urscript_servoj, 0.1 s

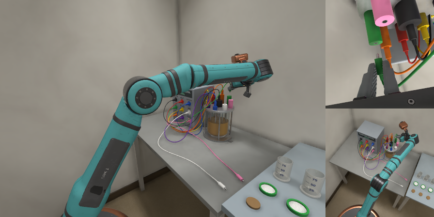R joints -7 28 63 60 81 -87, 931 301 1061, 3 87 -50, -100 3 -1, 12. Base. Camera 345 -469 1251, 19 93 -31, 97 -22 -7
servoj([-0.1236, 0.4844, 1.1077, 1.0466, 1.4224, -1.5224])
rq_move(227)
set_base([0.000, 0.000, 0.0000])

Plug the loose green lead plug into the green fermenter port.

servoj([-0.1241, 0.4836, 1.1170, 1.0469, 1.4179, -1.5281])
rq_move(254)
set_base([0.000, 0.000, 0.0002])
